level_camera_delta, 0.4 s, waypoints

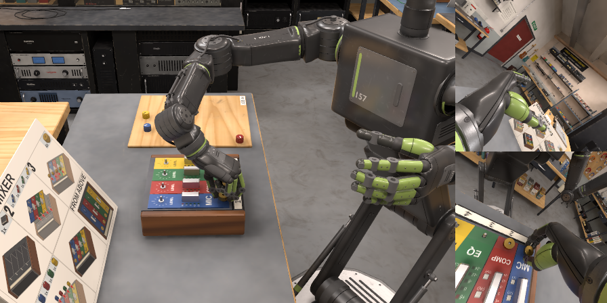R 3 690 856, 1 100 1, 99 -1 -12, 19, tips 15 29 124, 24 63 126, 6 63 125, -10 40 65, -21 39 59. L 202 364 555, -96 -9 28, 26 13 96, 96, tips 15 12 123, 21 -106 124, 4 -106 125, -13 -107 122, -28 -104 102. Base. Camera 782, 1 55 83, 100 -2 0

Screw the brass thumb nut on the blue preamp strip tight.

R501500500501596500484t502514496i499493498m500493498r500500496l501501496 L499499503500500500500 B500500500
